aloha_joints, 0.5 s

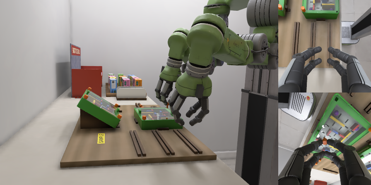R joints -47 0 63 51 89 164 112, 428 86 107, 14 -22 -96, 84 55 -1, 8, tips 18 -11 146, 18 13 146, -18 5 145, -18 -5 145. L joints 38 -6 91 15 85 -152 32, 445 377 108, 0 -42 -91, -100 0 -1, 16, tips 18 16 146, 18 -16 146, -18 -16 146, -18 15 147. Torso joints 758. Base. Camera 683 1002 277, -15 -98 -15, -99 15 2
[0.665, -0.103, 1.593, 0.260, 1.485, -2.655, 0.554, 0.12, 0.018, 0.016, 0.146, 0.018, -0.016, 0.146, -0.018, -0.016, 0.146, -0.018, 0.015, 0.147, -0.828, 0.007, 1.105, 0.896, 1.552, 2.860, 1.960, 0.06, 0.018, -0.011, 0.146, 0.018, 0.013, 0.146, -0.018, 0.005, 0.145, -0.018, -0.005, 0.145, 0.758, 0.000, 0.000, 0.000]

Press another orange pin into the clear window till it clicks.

[0.663, -0.106, 1.596, 0.259, 1.486, -2.655, 0.555, 0.12, 0.018, 0.016, 0.146, 0.018, -0.016, 0.146, -0.018, -0.016, 0.146, -0.018, 0.015, 0.146, -0.980, 0.267, 0.814, 0.916, 1.655, 2.755, 2.021, 0.00, 0.018, 0.004, 0.139, 0.018, -0.011, 0.134, -0.018, -0.015, 0.134, -0.018, 0.015, 0.134, 0.758, 0.000, 0.000, 0.000]
